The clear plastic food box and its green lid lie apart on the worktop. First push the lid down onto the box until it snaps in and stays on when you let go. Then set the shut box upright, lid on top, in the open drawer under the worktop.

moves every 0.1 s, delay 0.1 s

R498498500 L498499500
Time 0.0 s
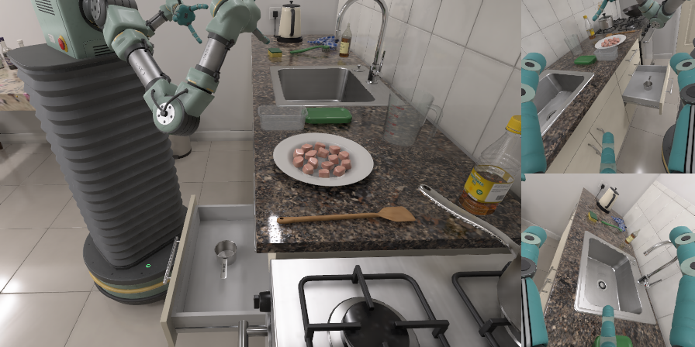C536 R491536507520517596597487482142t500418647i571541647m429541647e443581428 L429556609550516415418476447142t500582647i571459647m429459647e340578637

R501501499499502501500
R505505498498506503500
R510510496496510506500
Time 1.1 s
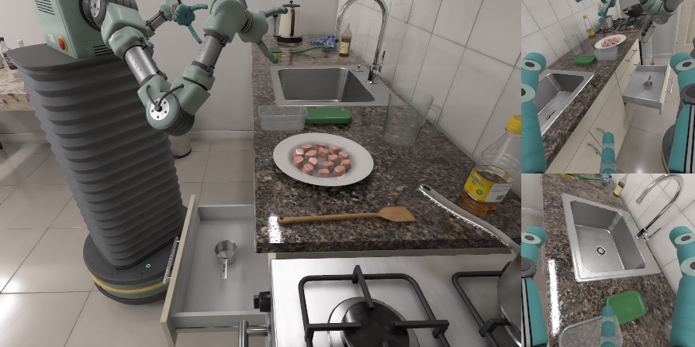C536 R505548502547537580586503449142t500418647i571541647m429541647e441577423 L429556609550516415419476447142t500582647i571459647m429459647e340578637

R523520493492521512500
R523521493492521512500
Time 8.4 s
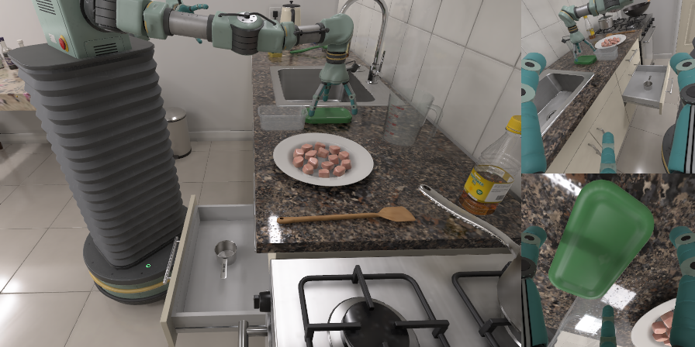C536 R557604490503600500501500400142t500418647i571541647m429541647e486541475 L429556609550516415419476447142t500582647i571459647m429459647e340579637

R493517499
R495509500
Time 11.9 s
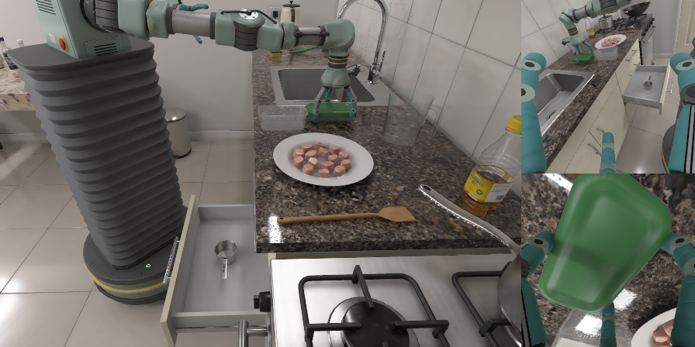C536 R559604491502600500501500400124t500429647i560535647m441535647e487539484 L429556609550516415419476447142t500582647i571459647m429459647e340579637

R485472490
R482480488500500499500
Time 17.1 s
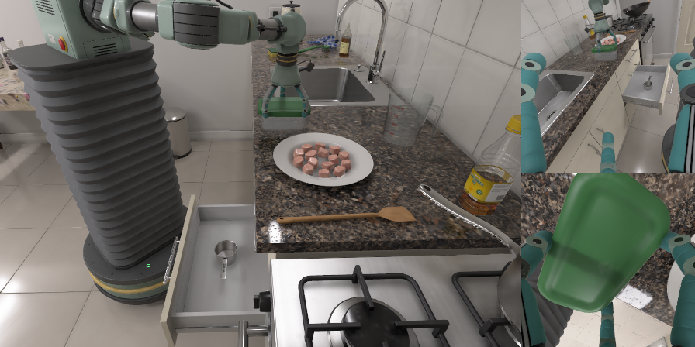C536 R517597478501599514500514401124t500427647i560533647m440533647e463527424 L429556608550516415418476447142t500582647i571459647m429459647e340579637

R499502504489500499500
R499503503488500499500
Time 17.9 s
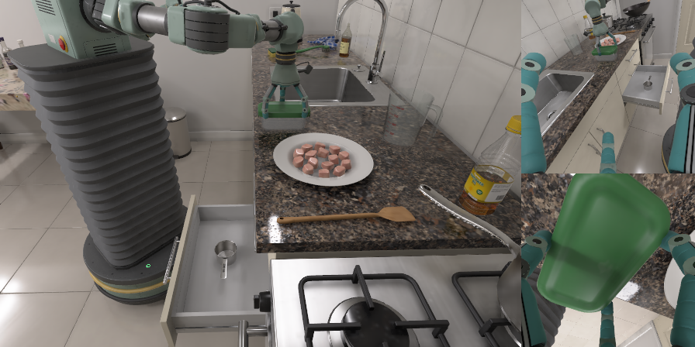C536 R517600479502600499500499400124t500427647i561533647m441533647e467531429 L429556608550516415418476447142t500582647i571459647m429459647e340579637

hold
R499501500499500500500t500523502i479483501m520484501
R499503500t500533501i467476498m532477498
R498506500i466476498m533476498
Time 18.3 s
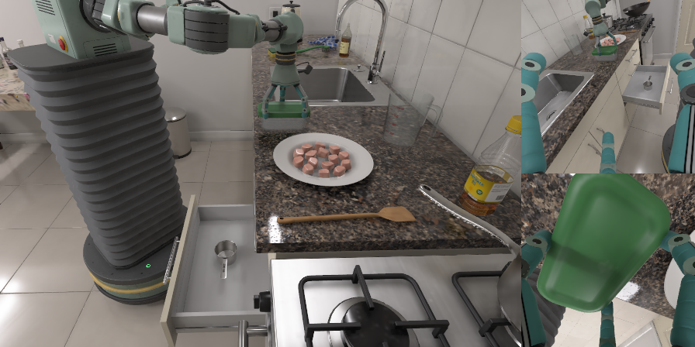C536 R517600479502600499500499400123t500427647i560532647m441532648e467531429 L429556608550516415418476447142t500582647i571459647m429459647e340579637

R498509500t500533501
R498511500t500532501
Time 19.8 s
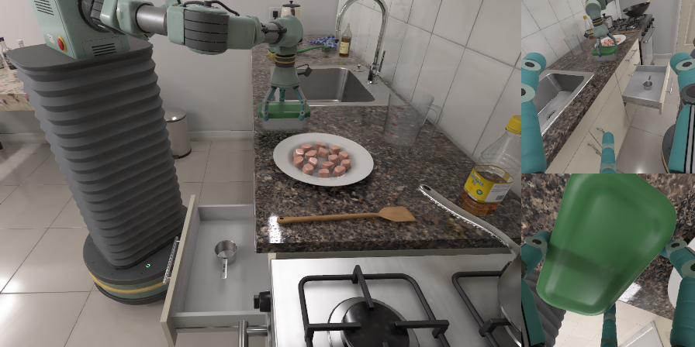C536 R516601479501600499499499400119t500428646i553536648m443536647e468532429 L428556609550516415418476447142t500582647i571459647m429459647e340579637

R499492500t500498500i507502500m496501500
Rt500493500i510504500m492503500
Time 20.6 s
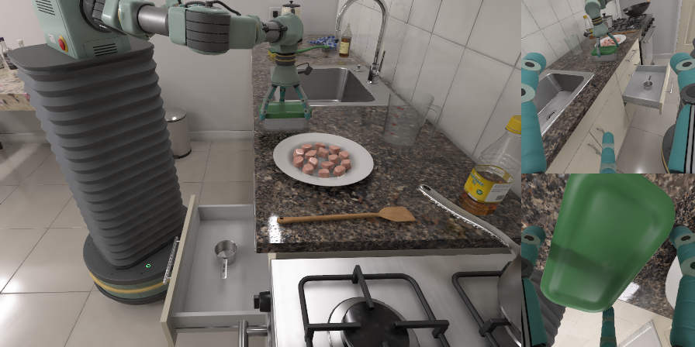C536 R517600479501600498500498400142t500417646i571541647m430541647e467531429 L429556608550516415419476447142t500582647i571459647m429459647e340579637

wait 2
R501499499501497499500t500506500i495497500m505498500
R504499499501495499500
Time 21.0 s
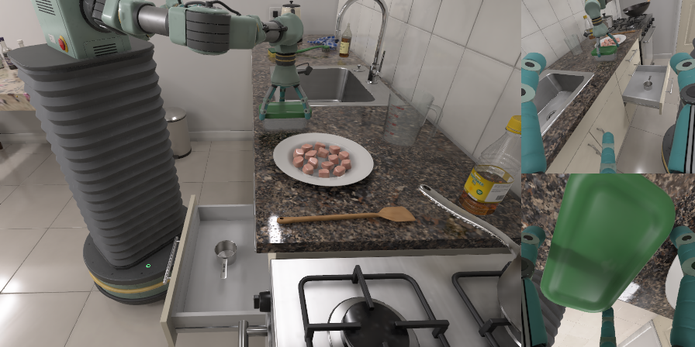C536 R517600479501600498500498400142t500417646i571541646m429541647e467531429 L429556608550516415418476447142t500582647i571459647m429459647e340579637

R504500498501495499500t500506500m504498500
R502499499t500504500i496498500m504498500
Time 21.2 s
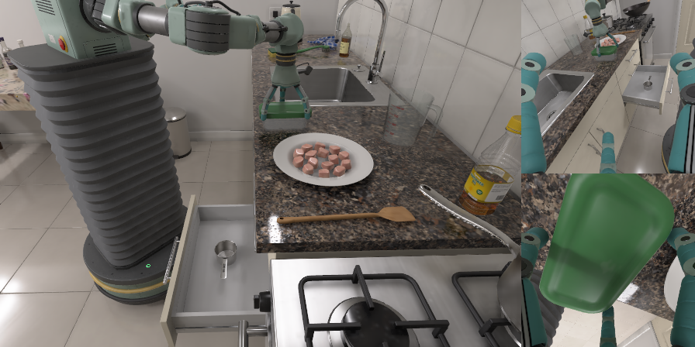C536 R518601479502600499502499400139t500422646i567539647m433539647e467531429 L429556608550516415418476447142t500582647i571459647m429459647e340579637

Rt500504500i496498500m504497500
Ri496498500
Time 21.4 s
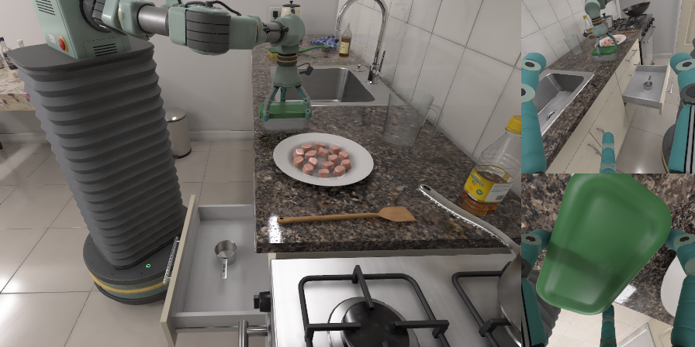C536 R518601479502600499505499400135t500425646i565538647m434538647e467531429 L429556608550516415419476447142t500582647i571459647m429459647e340579637

Rt500503500i496498500m503498500
Rt500503500i496498500m504498500
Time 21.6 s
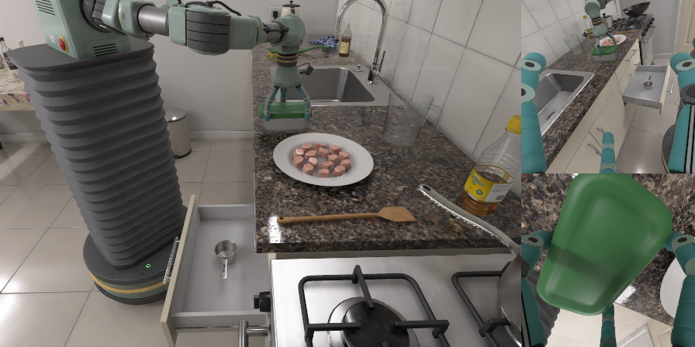C536 R518601479502600500505499400129t500427646i562536647m437536647e467531429 L429556608550516415418476447142t500582647i571459647m429459647e340579637

Rt500498500i496497500
Rt500503501i495497501m505497501
R498497500t500509502i488493502m511493502
R498490500t500515503i483491503m517490503
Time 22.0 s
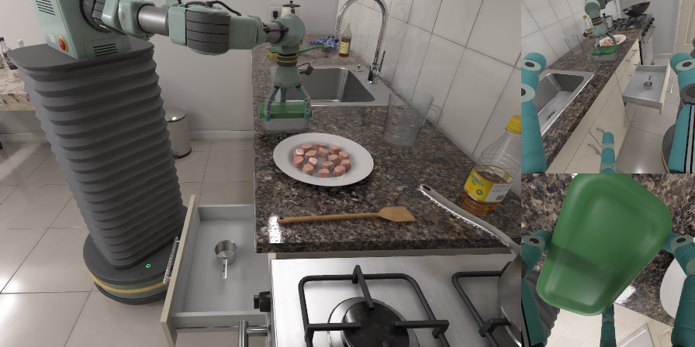C536 R518601479502600500505499400127t500426646i560534646m439535647e467531429 L429556608550516415419476447142t500582647i571459647m429459647e340579637

R497479500
R492463497i484490502
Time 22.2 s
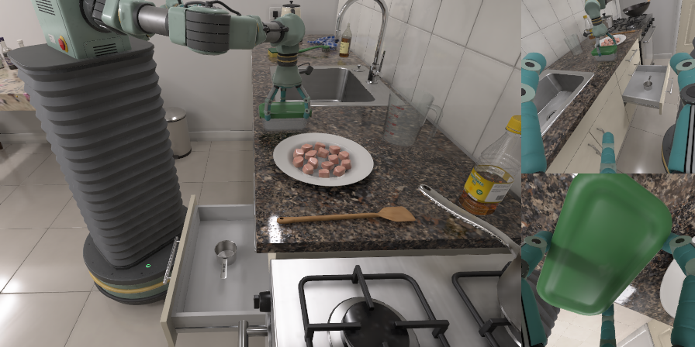C536 R518600479502600500505499400124t500428647i559534647m440535647e467531429 L429556608550516415418476447142t500582647i571459647m429459647e340579637

R484452493
R468458485
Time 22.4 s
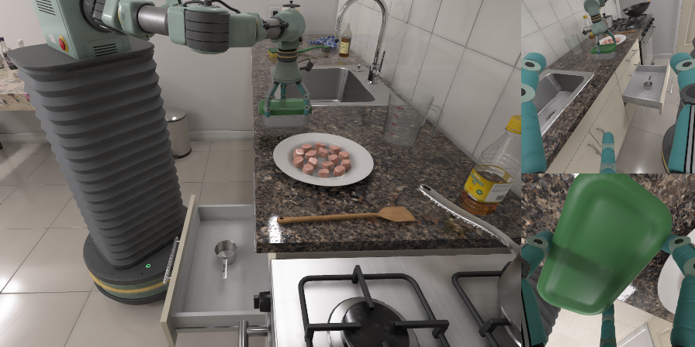C536 R518596478502600499505499400124t500428647i559535647m440535647e467530428 L429556608550516415419476447142t500582647i571459647m429459647e340579637

R452472477
R441486472
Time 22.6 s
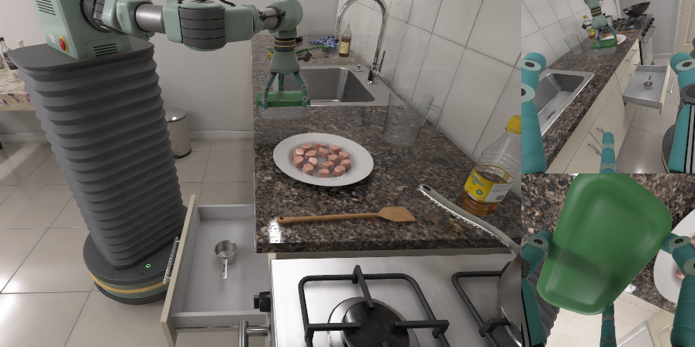C536 R515588477503600500505499400124t500428647i559534647m440535647e464528426 L429556609550516415418476447142t500582647i571459647m429459647e340579637

R436494470e455476462
R434497470
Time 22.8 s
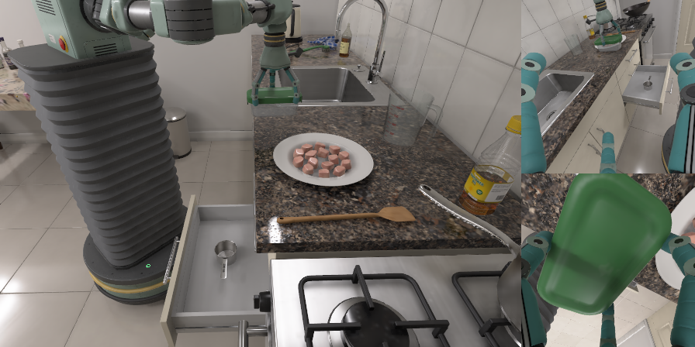C536 R506586473503600499505499400124t500428647i559534647m440535647e458523419 L429556608550516415418476447142t500582647i571459647m429459647e340579637

R434499470
R433501469
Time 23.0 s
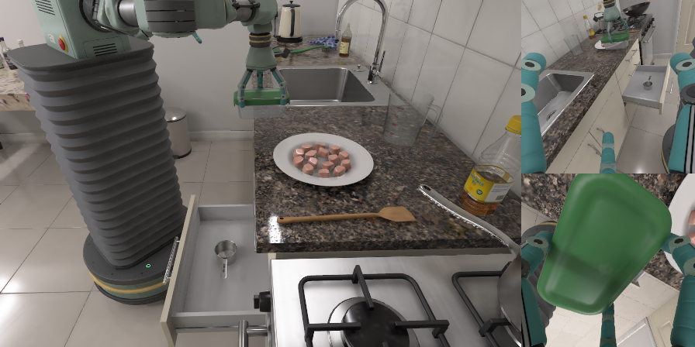C536 R496585468503600499505499400124t500428647i559534647m440535647e450519414 L429556608550516415418476447142t500582647i571459647m429459647e340578637

R434503470
R438513471e447490476
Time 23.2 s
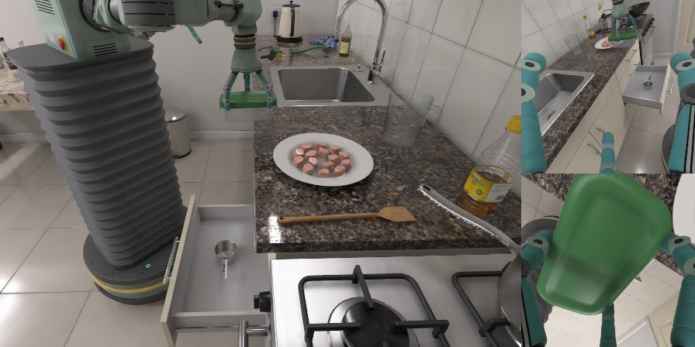C536 R486586463503600499505499400124t500428647i559534647m440535647e441516408 L429556608550516415418476447142t500582647i571459647m429459647e340578637

R444525474
R457541480i484489502m515489502
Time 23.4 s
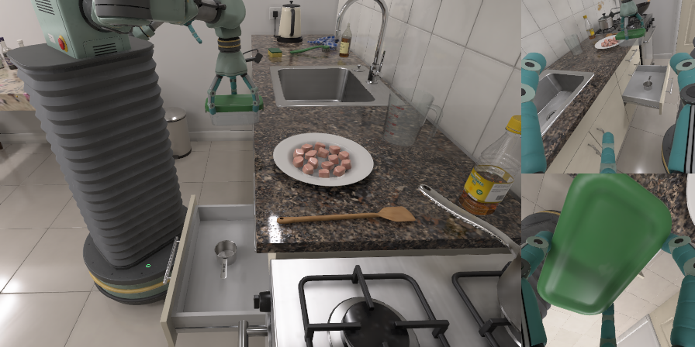C536 R476587459503600499505499400124t500428647i559534647m440535647e432513404 L429556608550516415418476447142t500582647i571459647m429459647e340578637

R470554487
R483563494e510520501
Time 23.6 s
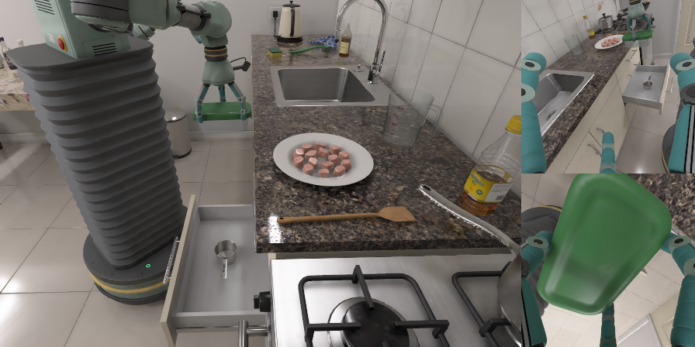C536 R468593455503600499505499400124t500428647i559534647m440535647e425513402 L429556608550516415418476447142t500582647i571459647m429459647e340578637

R491567498e521526505
R496569499e528528508
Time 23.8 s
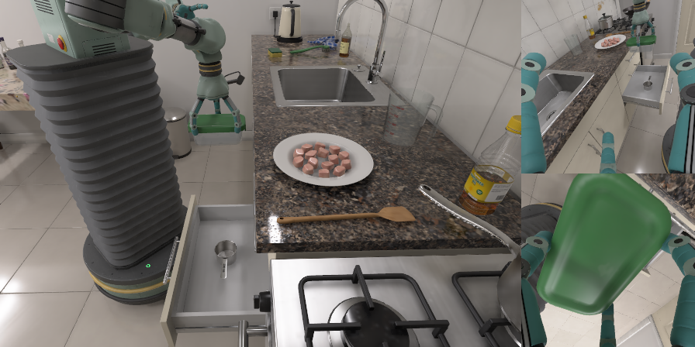C536 R465600454503600499505499400124t500428647i559534647m440534647e426515401 L429556608550516415418476447142t500582647i571459647m429459647e340578637

R497569499e533528512
R498569499e536529515
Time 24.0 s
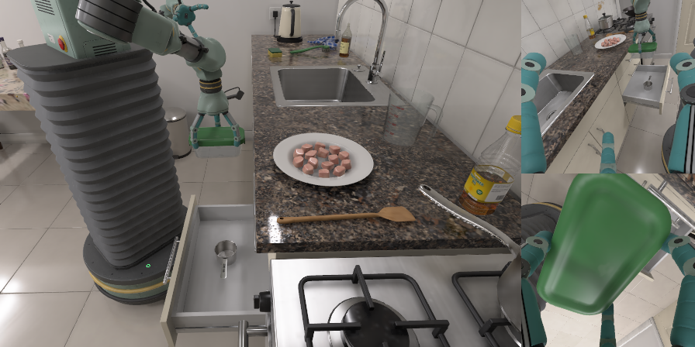C536 R464614454502600500505499400124t500428647i559534647m440534647e430520402 L429556608550516415419476447142t500582647i571459647m429459647e340579637

R498568500e543526521
R498569500e554521530
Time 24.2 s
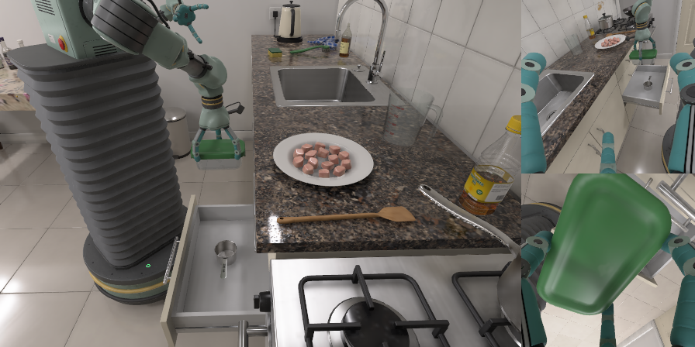C536 R464625454502600500505500400124t500428647i559534647m440534647e435524404 L429556608550516415418476447142t500582647i571459647m429459647e340578637

R498568499i485489502e561519541
R498569499e564522550
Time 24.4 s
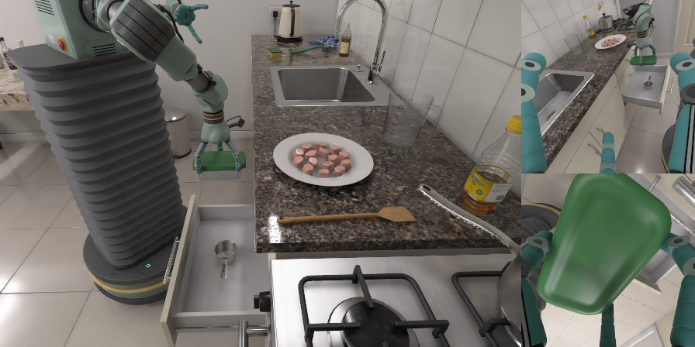C536 R464636454503600500505499400124t500428647i559534647m440534647e443528408 L429556608550516415419476447142t500582647i571459647m429459647e340579637

R497568500
R497562500
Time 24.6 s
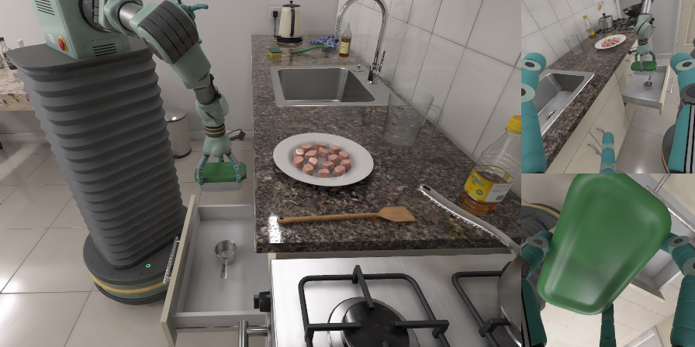C536 R465645453503600499505499400124t500428647i559534647m440534647e453531415 L429556608550516415419476447142t500582647i571459647m429459647e340578637

R496553500e534536543
R496540500e519532528
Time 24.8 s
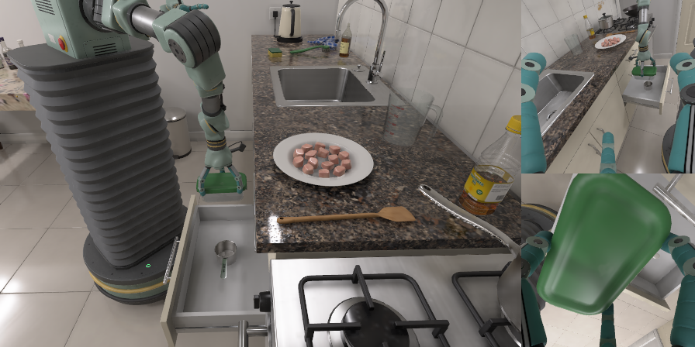C536 R465658453503600499505499400124t500428647i559534647m440534647e462536423 L429556609550516415419476447142t500582647i571459647m429459647e340578637

R496530501
R496519501
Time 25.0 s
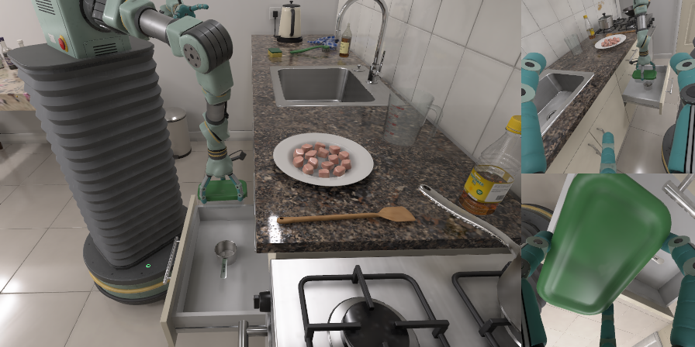C536 R464666453502600499506499400124t500428647i559534647m440534647e466541429 L429556609550516415419476447142t500582647i571459647m429459647e340578637

hold
R499502500i486488502m515489502
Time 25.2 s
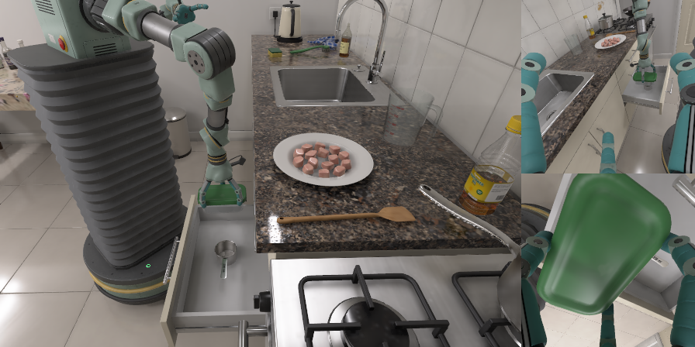C536 R464670453502600499505499400124t500428647i559534647m440534647e467544431 L429556608550516415419476447142t500582647i571459647m429459647e340579637

hold
hold
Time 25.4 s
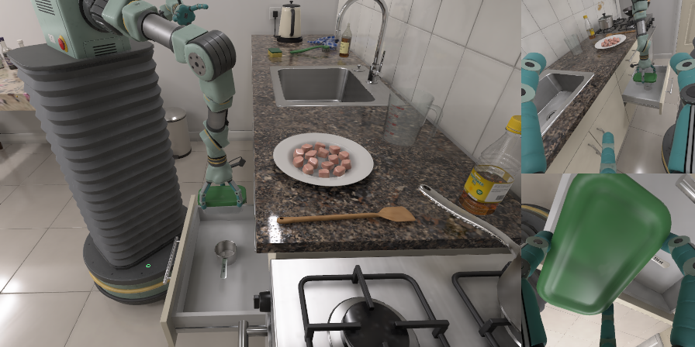C536 R464671454502600500505499400124t500428647i559534647m440534647e467545431 L429556608550516415419476447142t500582647i571459647m429459647e340578637

hold
R499508499
R499520499
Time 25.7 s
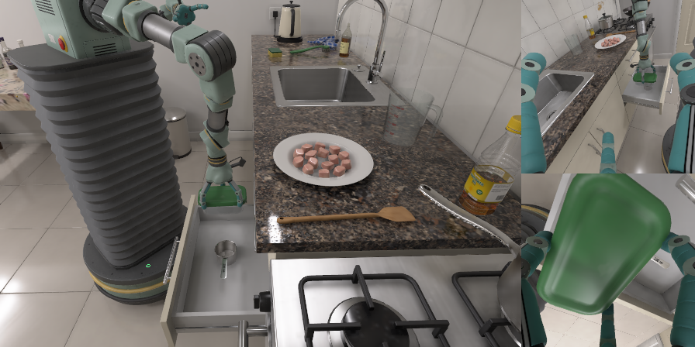C536 R464671454502600500505499400124t500428647i559533647m440534647e467545431 L429556608550516415419476447142t500582647i571459647m429459647e340578637

R499537500e500535514
R499549501e495547515
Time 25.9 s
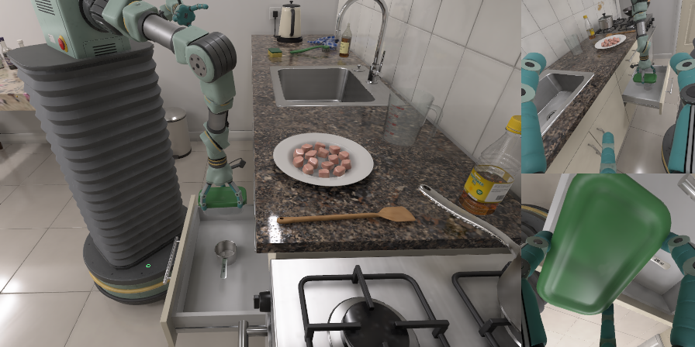C536 R464672454502600500505500400124t500428647i559533647m440534647e468547433 L429556608550516415418476447142t500582647i571459647m429459647e340578637

R498557500e489555514
R497559500e485557515
